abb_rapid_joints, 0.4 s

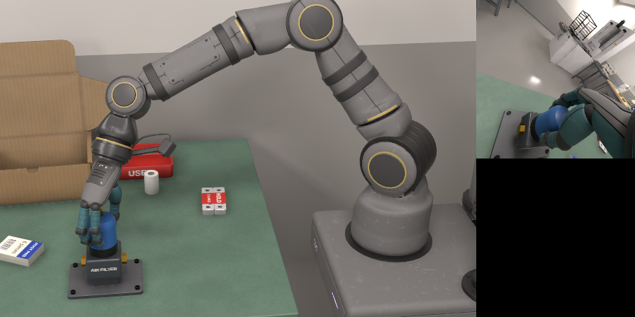R joints 37 32 39 92 16 44 -71, 542 42 96, 0 -2 -100, 57 82 -1, 36, tips 11 14 104, 21 61 105, 6 64 105. Torso joints 562. Base. Camera 461 1104 808, -11 -87 -48, -99 12 1
MoveAbsJ [36.5,31.9,39.1,91.7,16.3,44.4,-70.5], vmax, fine, tool0;
g_MoveTo 36.3;
Set_thumb [11.2,13.8,104.3];
Set_index [21.5,61.2,105.1];
Set_middle [6.0,64.4,105.1];
Set_torso [562.2];
Set_base [0.0,0.0,0.0];

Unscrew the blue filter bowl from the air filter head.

MoveAbsJ [26.5,55.9,42.6,54.1,2.1,87.3,-101.8], vmax, fine, tool0;
g_MoveTo 21.3;
Set_thumb [14.2,51.8,90.3];
Set_index [18.5,43.7,100.2];
Set_middle [4.9,45.0,97.9];
Set_base [0.2,0.0,0.0];
